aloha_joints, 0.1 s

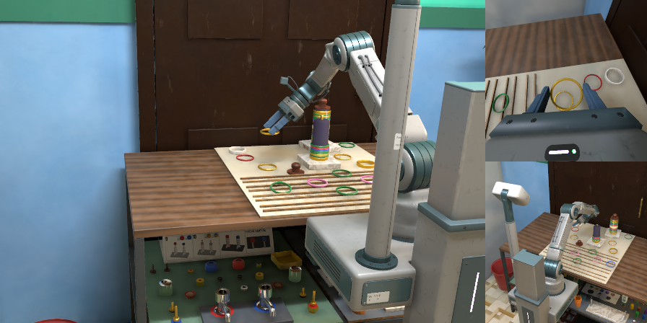R joints -10 47 -15 74 61 72 66, 694 165 147, 5 71 -71, 100 -6 1, 65. Torso joints 444. Base. Camera -997 682 599, 92 -23 -31, -23 -97 3
[-0.169, 0.827, -0.269, 1.288, 1.065, 1.254, 1.143, 0.59, 0.444, 0.000, 0.000, 0.000]

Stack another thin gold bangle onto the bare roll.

[-0.113, 0.785, -0.303, 1.285, 1.052, 1.320, 1.151, 0.52, 0.444, 0.000, 0.000, 0.001]
